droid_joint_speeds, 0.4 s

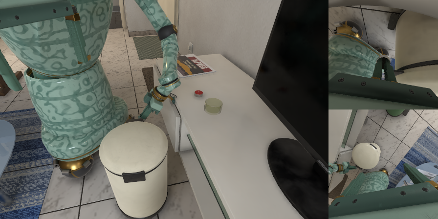R joints 144 67 -105 136 -112 107 -147, 474 -261 730, 0 1 -100, 0 -100 -1, 110. L joints 54 29 -72 89 94 -84 111, 375 72 343, -45 -34 -82, 62 -79 -1, 8. Torso joints 13. Camera 788 -399 855, -43 67 -61, 85 53 -1

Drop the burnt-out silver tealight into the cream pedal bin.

[0.00, 0.00, 0.00, 0.00, 0.00, 0.00, 0.00, 0.00, 0.01, -0.21, 0.00, -0.31, -0.03, 0.05, -0.11, 0.82, 0.000]
